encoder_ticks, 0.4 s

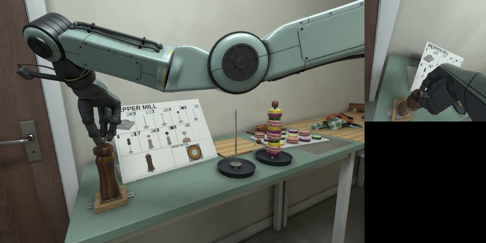R joints -20 69 39 -39 -109 85, 810 136 202, 1 0 -100, 21 -98 0, 14, tips 21 41 148, 31 74 150, 8 72 149, -14 52 68. Torso joints 589. Base. Camera 404 488 325, 40 -90 -19, -92 -39 -6
1818,2837,2496,1601,805,3013,14,21,41,148,31,74,150,8,72,149,-14,52,68,589,0,0,2048

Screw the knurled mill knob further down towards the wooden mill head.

1822,2768,2623,1605,833,2870,0,23,73,135,28,56,143,7,57,142,-14,52,68,588,0,0,2048
